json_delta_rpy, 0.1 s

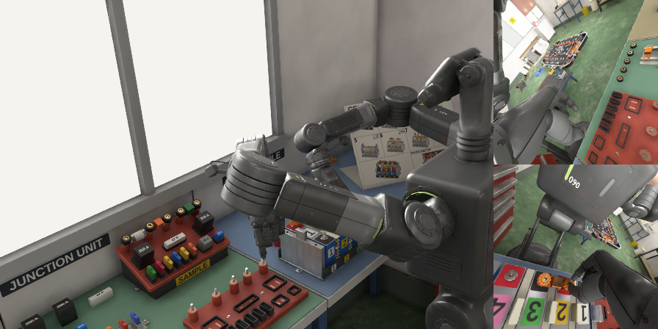R 340 31 995, -1 0 -100, -95 31 1, 0, tips 15 35 124, 16 58 125, 6 44 74, -10 40 66, -21 39 59. L 328 332 1054, 0 0 -100, 83 -56 0, 20, tips 15 -22 124, 15 -71 126, 7 -43 74, -10 -40 66, -22 -39 59. Base. Camera -412 1020 1724, 68 -61 -41, -69 -72 -8

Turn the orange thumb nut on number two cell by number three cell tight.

{"right": {"position": {"x": 0.3, "y": -0.1, "z": -0.5}, "rotation": {"roll": 0.2, "pitch": -0.3, "yaw": 10.7}, "grip": 0.01}}
